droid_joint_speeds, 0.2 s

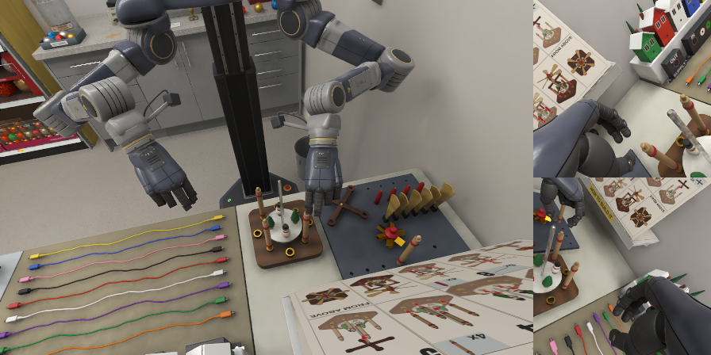R joints 54 76 -71 103 71 -75 14, 512 -172 268, 0 0 -100, 86 51 0, 17, tips 15 31 124, 24 63 126, 6 63 125, -10 40 66, -21 39 60. L joints 45 68 -84 102 41 -63 39, 558 113 202, 15 -3 -99, -93 33 -15, 21, tips 15 -29 124, 24 -65 125, 6 -65 126, -10 -40 66, -22 -39 59. Torso joints 618. Base. Camera 883 -16 708, -65 5 -76, 19 98 -9

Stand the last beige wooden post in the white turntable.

[0.00, 0.00, 0.01, 0.00, 0.01, 0.00, -0.01, 0.83, 0.000, 0.000, 0.000, 0.000, 0.000, 0.000, 0.000, 0.000, 0.000, 0.000, 0.000, 0.000, 0.000, 0.000, 0.000, 0.28, 0.14, 0.10, -0.38, 0.52, 0.26, -0.65, 0.78, 0.000, 0.000, 0.000, 0.000, 0.000, 0.000, 0.000, 0.000, 0.000, 0.000, 0.000, 0.000, 0.000, 0.000, 0.000, -0.002, 0.000, 0.000, 0.00]
